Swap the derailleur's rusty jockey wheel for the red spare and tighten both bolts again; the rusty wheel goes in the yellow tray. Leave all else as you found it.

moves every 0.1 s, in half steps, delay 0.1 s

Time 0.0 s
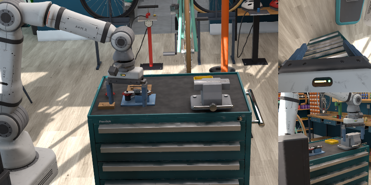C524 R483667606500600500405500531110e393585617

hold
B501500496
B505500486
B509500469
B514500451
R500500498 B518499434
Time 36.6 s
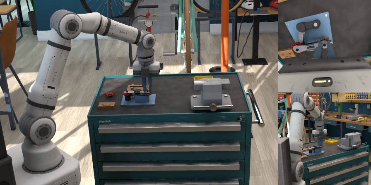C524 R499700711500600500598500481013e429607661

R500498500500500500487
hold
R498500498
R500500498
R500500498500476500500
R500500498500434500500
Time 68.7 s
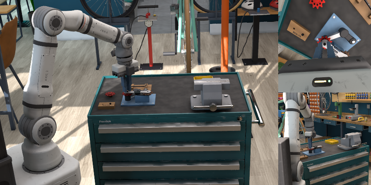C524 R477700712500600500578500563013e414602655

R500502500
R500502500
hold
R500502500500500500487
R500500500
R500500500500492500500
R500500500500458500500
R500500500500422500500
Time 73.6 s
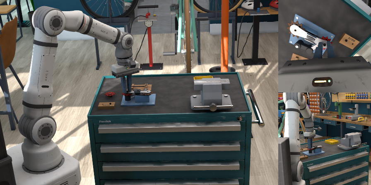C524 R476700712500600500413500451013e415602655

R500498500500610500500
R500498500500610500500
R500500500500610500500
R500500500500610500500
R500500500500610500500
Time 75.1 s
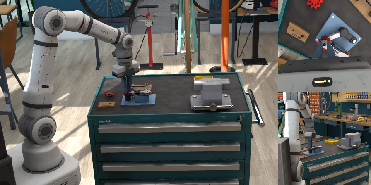C524 R477700712500600500586500551013e415602655

R500500500500586500500
R500500500500544500500
hold
hold
hold
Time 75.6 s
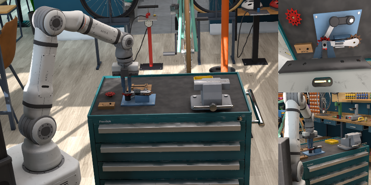C524 R476700712500600500600500494013e415602655

R500498500500500500487
hold
R500500498
R500500498
R500500498500486500500
R500500498500446500500
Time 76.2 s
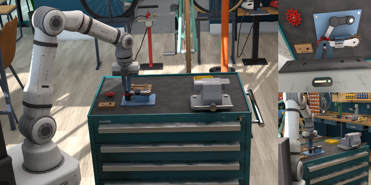C524 R476700712500600501600500494007e414602655

R500500498500408500500
R500500498498392500500
R500500498498390500500
R500500498500390500500
R500500498500390500500
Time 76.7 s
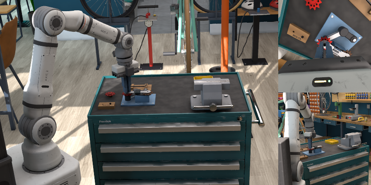C524 R476700712500600500577500564007e414602655

R500500500500390500500
R500500500500390500500
R500500500500390500500
R500500500500390500500
R500500500500390500500
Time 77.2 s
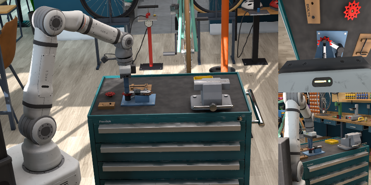C524 R476700712500600500497500600007e414602655

R500500500500390500500
R500500500500390500500
R500500500500388500500
R500500500500388500500
R500500500500390500500
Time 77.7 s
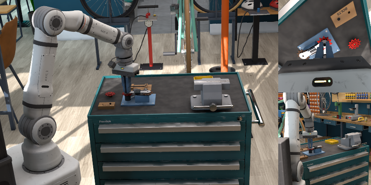C524 R476700712500600500414500551007e414602655

R500500500500390500500
R500500500500390500500
R500500500500390500500
R500500500500390500500
R500500500500390500500
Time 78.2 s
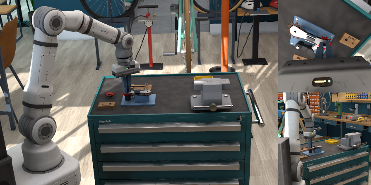C524 R477700712500600500416500446007e414602655

R500500500500390500500
R500500500500390500500
R500500500500390500500
R500500500500390500500
R500500500500402500500
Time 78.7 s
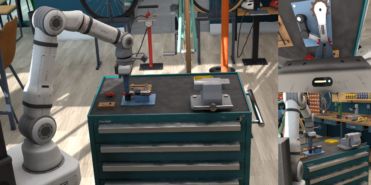C524 R477700712500600500491500400007e415602655

R500500500500442500500
hold
hold
R500500498500500500510
R500500498500500500506
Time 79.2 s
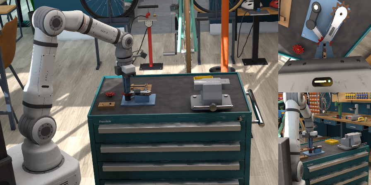C524 R477700712500600500545500411007e414602655

hold
hold
R500500500500502500500
R500500500500532500500
R500500500500574500500
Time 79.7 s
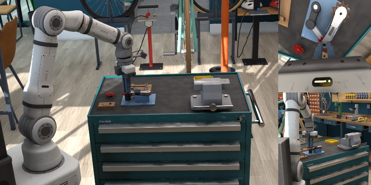C524 R477700712500600500544500410013e414602655

R500500500500602500500
R500500500500610500500
R500500500500610500500
R500498500500610500500
R500498500500610500500
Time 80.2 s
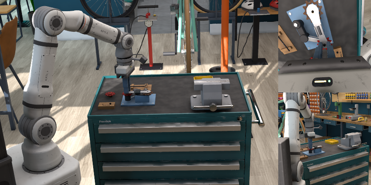C524 R477700712500600500462500407013e415602655

R500500500500610498500
R500500500500610498500
R498500500500612500500
R498500500500612500500
R500500500500610500500
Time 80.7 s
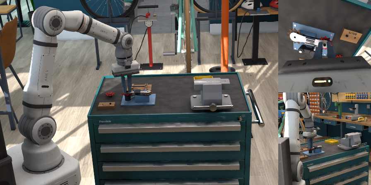C524 R477700712500600500401500483013e414602655

R500500500500610500500
R500500500500610500500
R500500500500610500500
R500500500500610500500
R500500500500610500500
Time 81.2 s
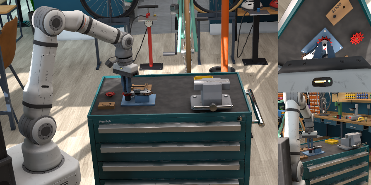C524 R476700712500600500433500574013e414602655

R500498500500610500500
R500498500502610500500
R500500500502610500500
R500500498500610500500
R500500500500612500500
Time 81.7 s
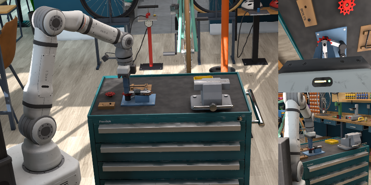C524 R477700712500600500526500596013e414602655

R500500500500612500500
R500500500500610500500
R500500500500610500500
R500500500500608500500
R500500500500578500500
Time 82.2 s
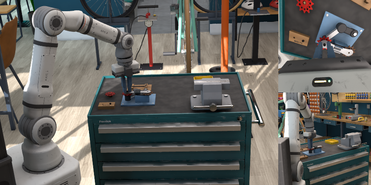C524 R477700712500600500596500529013e414602655

R500498500500536500500
hold
hold
R500500500500498500487
hold
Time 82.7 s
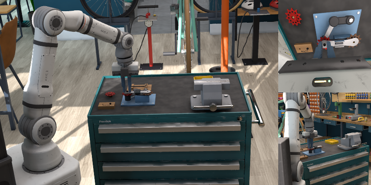C524 R477700712500600500600500494013e414602655

hold
R500500500
hold
R500500500500468500500
R500500500500424500500
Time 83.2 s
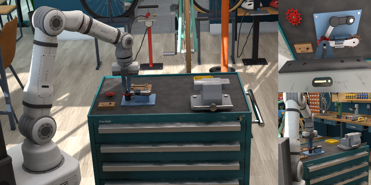C524 R477700712500600500600500494007e414602655

R500500500500398500500
R500500500500392500500
R500500500500390500500
R500500500500390500500
R500500500500390500500
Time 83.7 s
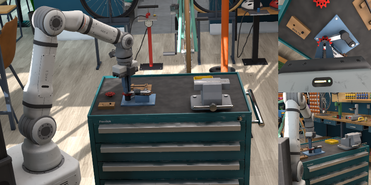C524 R477700712500600500563500578007e414602655

R500500500500390500500
R500500500500390500500
R500500500500390500500
R500500500500390500500
R500500500500388500500
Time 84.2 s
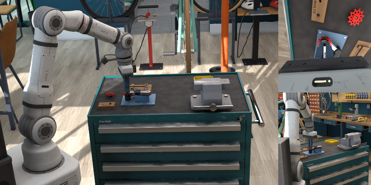C524 R477700712500600500468500595007e414602655

R500500500500388500500
R500500500500390500500
R500500500500390500500
R500500500500390500500
R500500500500390500500
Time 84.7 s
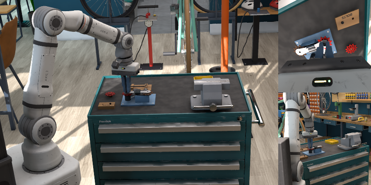C524 R477700712500600500403500523007e414602655

R500500500500390500500
R500500500500390500500
R500500500500390500500
R500500500500390500500
R500500500500390500500
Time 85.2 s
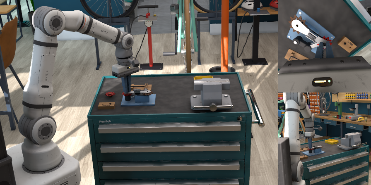C524 R477700712500600500428500430007e414602655

R500500500500390500500
R500500500500390500500
R500500500500388500500
R500500500500390500500
R500500500500422500500
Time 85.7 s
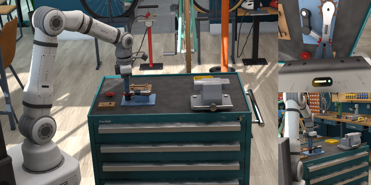C524 R477700712500600500521500402007e414602655

R500500500500466500500
R500500500500492500500
hold
R500500500502500500510
R500500500500500500506
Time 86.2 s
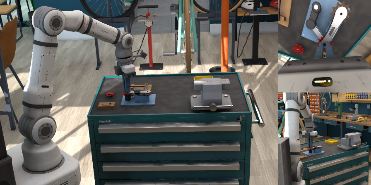C524 R477700712500600500545500411007e414602655

hold
hold
R500500498502502500500
R500500498502532500500
R500500500500576500500
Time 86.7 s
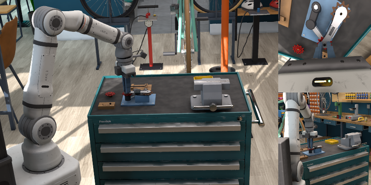C524 R477700712500600500542500409013e414602655

R500500500500602500500
R500500500500610500500
R500498500500610500500
R500498500500610500500
R498500500500610500500
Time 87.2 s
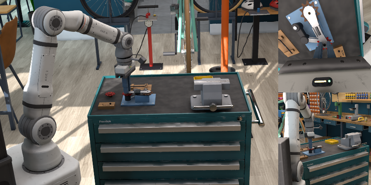C524 R477700712500600500453500412013e414602655

R498500500500610500500
R500500500500610500500
R500500500500610500500
R500500500500610500500
R500500500500612500500
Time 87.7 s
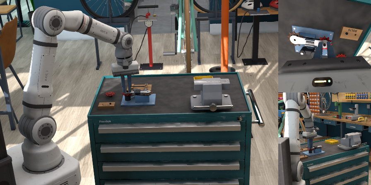C524 R476700712500600500400500492013e414602655

R500500500500612500500
R500500500500610500500
R500498500500610500500
R500498500500610500500
R500500500500610500500
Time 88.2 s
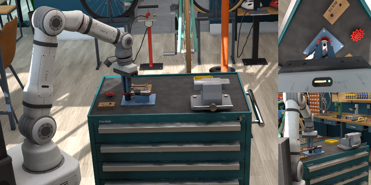C524 R476700712500600500433500574013e414602655

R500500500500610500500
R500500500500610500500
R500500498502610500500
R500500498502610500500
R500500500500610500500
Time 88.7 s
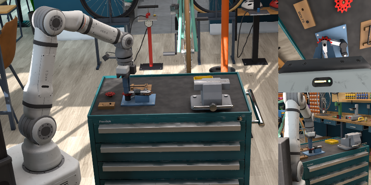C524 R476700712500600500536500593013e414602655

R500500500500610500500
R500500500500610500500
R500498500500612500500
R500498500500610500500
R500500500500578500500
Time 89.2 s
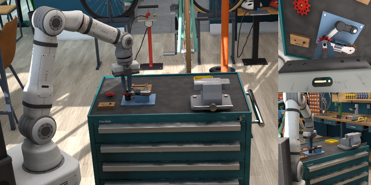C524 R477700712500600500598500519013e414602655

R500500500500534500500
R500500500500508500500
hold
R500500500500500500487
hold
hold
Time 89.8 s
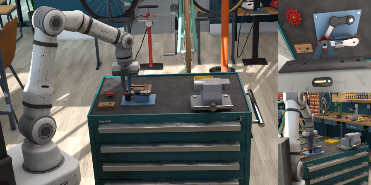C524 R477700712500600500600500494013e414602655

hold
R500500500500498500500
R500500500500468500500
R500500500500424500500
R500500500500398500500
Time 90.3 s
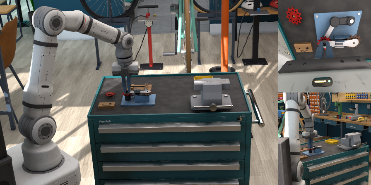C524 R477700712500600500600500502007e415602655

R500500500500390500500
R500500500500390500500
R500500500500390500500
R500500500500390500500
R500500500500390500500
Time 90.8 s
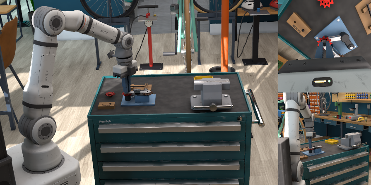C524 R476700712500600500554500584007e414602655

R500500500500390500500
R500500500500390500500
R500500500500390500500
R500500500500390500500
R500500500500390500500
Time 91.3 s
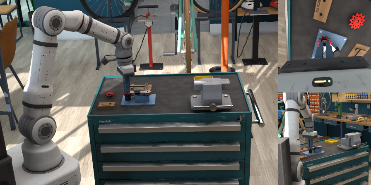C524 R477700712500600500458500591007e414602655

R500500500500390500500
R500500500500388500500
R500500500500388500500
R500500500500390500500
R500500500500390500500
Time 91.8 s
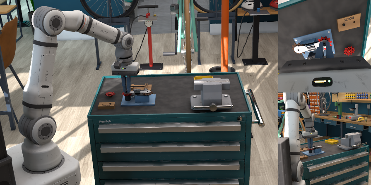C524 R477700712500600500401500513007e414602655

R500500500500390500500
R500500500500390500500
R500500500500390500500
R500500500500390500500
R500500500500390500500
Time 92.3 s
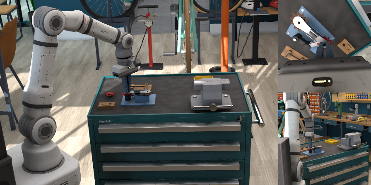C524 R477700712500600500436500423007e414602655

R500500500500390500500
R500498500500390500500
R500498500500390500500
R500498500500420500500
hold
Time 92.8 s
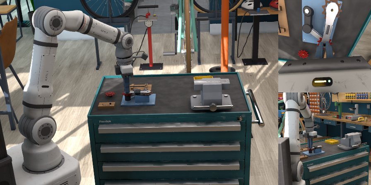C524 R477700712500600500530500405007e414602655

R500500500500492500500
hold
hold
R500500500500502500510
R500500500502502500506
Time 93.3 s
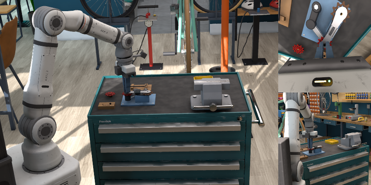C524 R477700712500600500545500411007e414602655

hold
R500498498500500500500
hold
R500500500500532500500
R500500500500576500500
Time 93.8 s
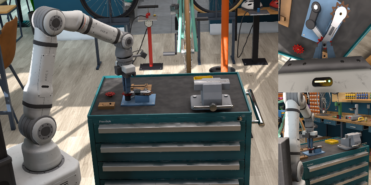C524 R477700712500600500543500409013e414602655

R498500500500602500500
R500500500500608500500
R500500500500610500500
R500500500500610500500
R500500500500610500500
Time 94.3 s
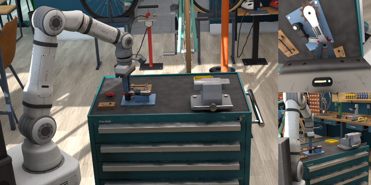C524 R477700712500600500453500412013e414602655

R500500500500610500500
R500500500500612500500
R500498500500612500500
R500498500500610500500
R500500500500610500500
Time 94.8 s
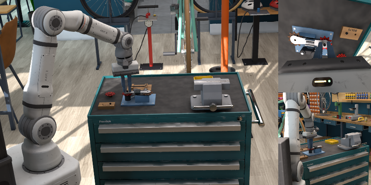C524 R477700712500600500401500483013e414602655

R500500500500610500500
R498500500500610500500
R498500500500610500500
R500500498500610500500
R500500498500610500500
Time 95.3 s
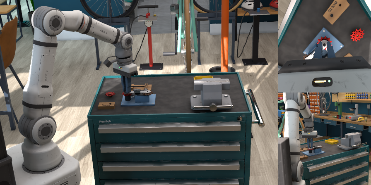C524 R476700712500600500441500580013e414602655

R500500500500610500500
R500500500500610500500
R500500500500610500500
R500498500502610500500
R500498500502610500500
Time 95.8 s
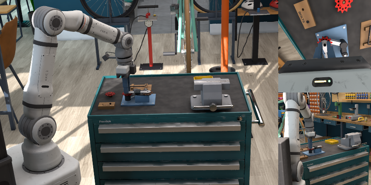C524 R476700712500600500536500593013e414602655

R500500500500612500500
R500500500500612500500
R500500500500610500500
R500500500500608500500
R500500500500578500500
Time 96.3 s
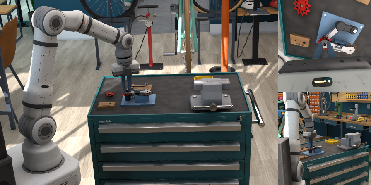C524 R476700712500600500596500529013e414602655

R500500500500536500500
hold
hold
R500500500500498500487
hold
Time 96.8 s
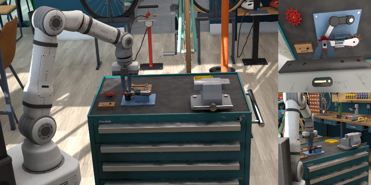C524 R476700712500600500600500493013e414602655

R500498500
hold
hold
R500498500500470500500
R500498500500428500500
R500498500500402500500
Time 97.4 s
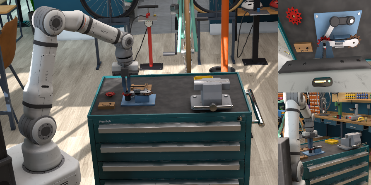C524 R477700712500600500600500502007e414602655

R500498500500396500500
R500498500500394500500
R500498500500394500500
R500498500500396500500
R500498500500396500500
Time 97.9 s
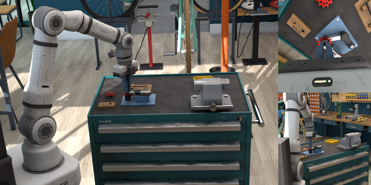C524 R477700712500600500558500581007e414602655

R498498500500394500500
R498498500500394500500
R498498500500394500500
R498498500500394500500
R500498498500394502500
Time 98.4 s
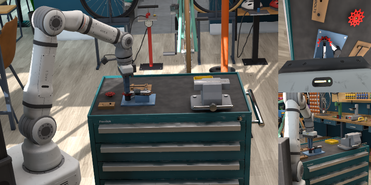C524 R477700712500600500476500597007e414602655

R500498498500396502500
R500498498498396500500
R500498498500394498500
R500498498500394500500
R500498498500396500500
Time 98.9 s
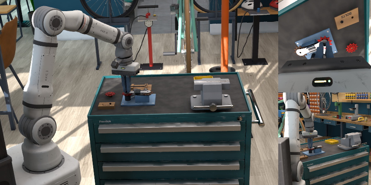C524 R477700712500600500404500526007e414602655

R500498498498396500500
R500498498498394500500
R500498498500394500500
R500498498500394500500
R500498498500394500500
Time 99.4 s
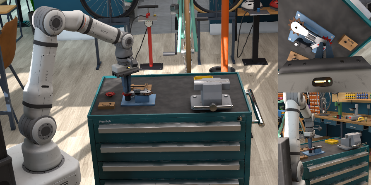C524 R476700712500600500417500444007e414602655

R500498498500396500500
R500496500500426500500
R500496500500466500500
R500494500
R500492500
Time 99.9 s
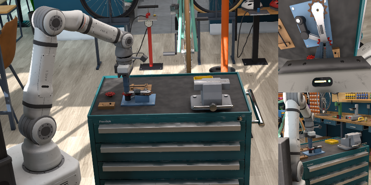C524 R476699712500600500485500401007e414602655

hold
hold
hold
R488484498
R471470494500498500500
